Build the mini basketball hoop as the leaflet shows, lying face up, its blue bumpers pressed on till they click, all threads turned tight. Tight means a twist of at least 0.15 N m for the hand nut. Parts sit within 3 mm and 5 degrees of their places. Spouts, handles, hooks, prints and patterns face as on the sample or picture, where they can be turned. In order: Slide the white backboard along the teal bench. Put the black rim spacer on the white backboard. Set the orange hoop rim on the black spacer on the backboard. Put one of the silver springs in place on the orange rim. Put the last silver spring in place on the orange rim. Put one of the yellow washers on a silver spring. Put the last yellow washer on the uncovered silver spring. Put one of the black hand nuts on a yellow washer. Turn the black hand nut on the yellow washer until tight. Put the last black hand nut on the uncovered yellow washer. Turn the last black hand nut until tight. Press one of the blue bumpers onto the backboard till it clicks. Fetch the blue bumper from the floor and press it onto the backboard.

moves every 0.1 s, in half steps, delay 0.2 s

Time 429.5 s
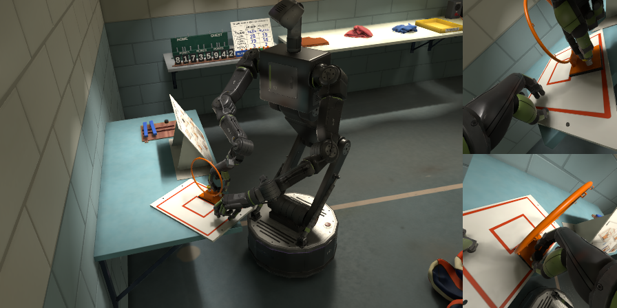C530 R473735590498600491403501526026t514526624i524568625m506567625r490540565l479539559e478674661 L478744554460591504591541491029t515475624i524431625m506430625r490460566l478461559e579698590

R499498504501412508500e432484553
R500498502501412506500 Lt500513502
R500498502503412507500
R500500502503412509500e446470551
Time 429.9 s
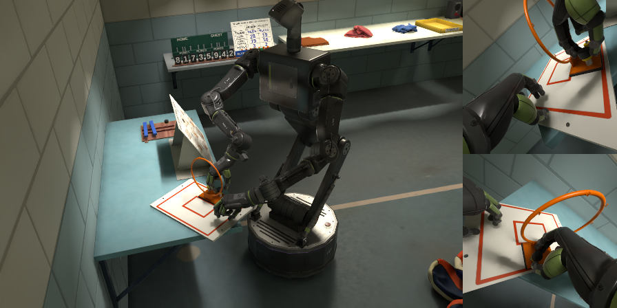C530 R472735590498600491408495462028t514525624i524568625m506568625r490540566l479539560e463671672 L478744554460591504591541491030t515475624i524431625m506430625r490460566l478461559e579698590

R498498500501412508500
R498498500501412506500
R500498502501416506500t501504500i500496500m500496500e468464533
R500498500499444504500 Lt500513501
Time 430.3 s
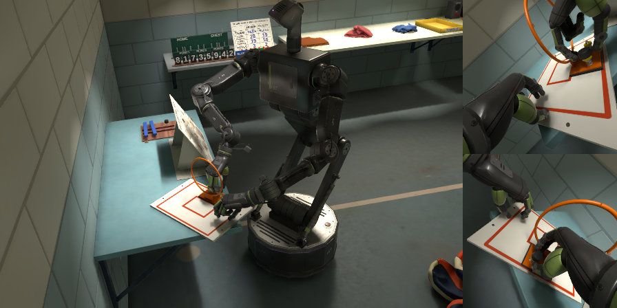C530 R472735590497600492451491413028t514525624i524568625m506568625r490540566l479539560e454665682 L478744554460591504591541491029t515475624i524431625m506430625r490460566l478461559e579698590

R498498500500484500500i500496500m500496500
R500498500499538496500t500503500i499495500m500496500
R500498500497586491500i499500500m500501500e529538473
R502500500498608489500t500499500i499499500m500501500
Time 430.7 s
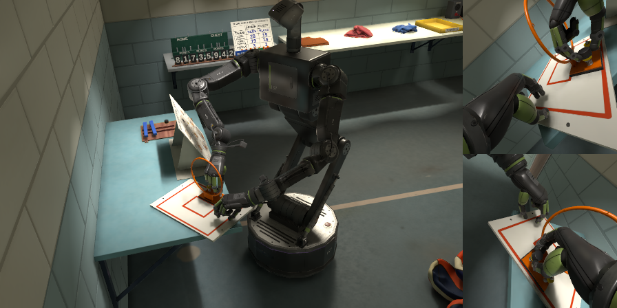C530 R472735590498600491463491408020t515529624i524564625m506564625r490540566l479539560e452663684 L478744554460591504591540491030t515475624i524431625m506430625r490460566l478461559e579698590

R502498500498612489500t501505499i499497499m500497499r500501499l500500499e557538441
R502498500497614491500t501511497i499493498m500493498r500500497l501500497
R502498500499612492500t502515495i499491497m500492497e579528431 Lt499513501
R500498500500612490500i499493498r500500497
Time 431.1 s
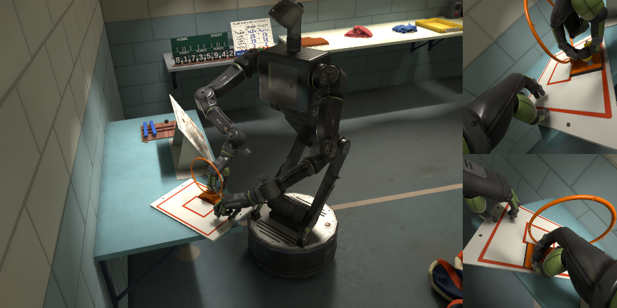C530 R472735591499600490407495463018t515530624i523563625m506564625r490540565l479539558e463672673 L478744554460591504591541491030t516475624i524431625m506430625r490460566l478461559e579698590

R498498498497606491500t501511497i499494498m499494498l500500499
R500498500499570494500t501504500i500499500m500498500r500500501l500500501
R500498500500532498500t501499500i500502500m500502500
Rt501497500i500505500m500504500
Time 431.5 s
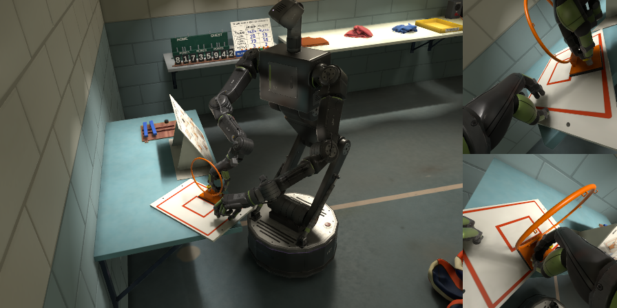C530 R472735590499600491405502531018t513530624i523561625m506563625r491540562l479539557e479675661 L478744554460591504591541491029t515475624i524431625m506430625r490460566l478461559e579698590

R500498502t501497500
Rm500502500
Ri500503500m500502500r500500501
R500498502500492500500l500500501
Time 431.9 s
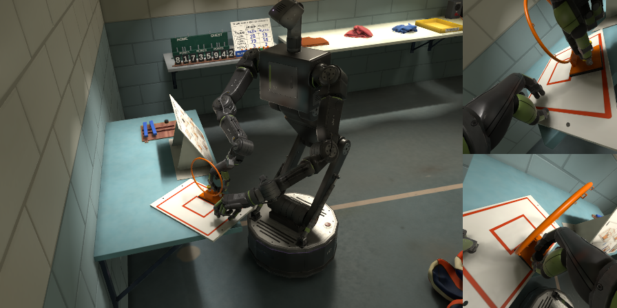C530 R472735590498600491406502535024t514527624i523566625m506567625r491540564l479539558e481675660 L478744554460591504591541491030t515475624i524431625m506430625r490460566l478461559e579698590

R500498502499454504500t501499500r500500502e455494524
R501500504501414508500i500501501m500501501l500500501
R501500508503396509500l500500501
R501498506503390509500t500499500e419476567
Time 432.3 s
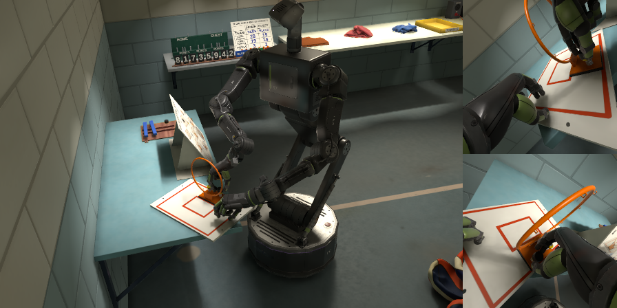C530 R472735590498600491401499513027t515526624i523568625m506568625r491540565l479539559e477674662 L478744554460591504591541491029t515475624i524431625m506430625r490460566l478461559e579698590

R500498502502390511500
R500498502502392511500e436464562 Lt499512501
R498498500503392509500r499500500
R498498500501396508500t500504501i500494500m500494500e458456541 Lt499512502
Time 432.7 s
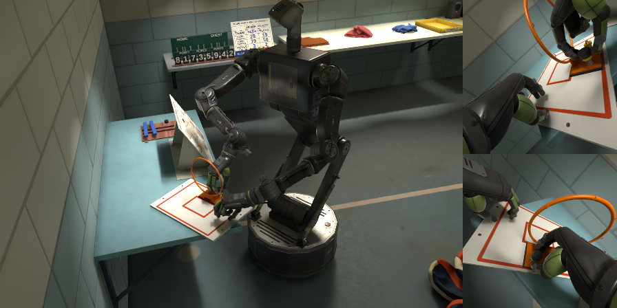C530 R472735591497600492430492429029t515525624i523569626m506569626r491540566l479539559e457668679 L478744554460591504591541491030t515476624i524431625m506430625r490460566l478461559e579698590

R498496500499432506500 Lt499512502
R498496500498478502500t500504500i500493499m500494499
R500500498499536494500t500505499i500499499m500499499
R500500500500584490500t500505499e529540473
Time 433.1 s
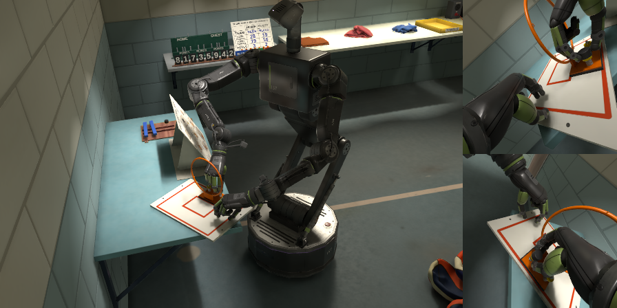C530 R472735591497600491473490404021t515529625i524565626m506564626r490540566l479539559e451662684 L478744554460591504591540491030t515475624i524431625m506430625r490460566l478461559e579698590

R502498500498608489500t500501500i500498500m500499500
R502498498497612491500t501505499i499494499m500494499r500501499l500501499e560538439
R502498500497612491500t502512497i499490498m500492498r500500497l501500498
R500498500497612491500t502516494i498490497m499491496l501500497e577526430
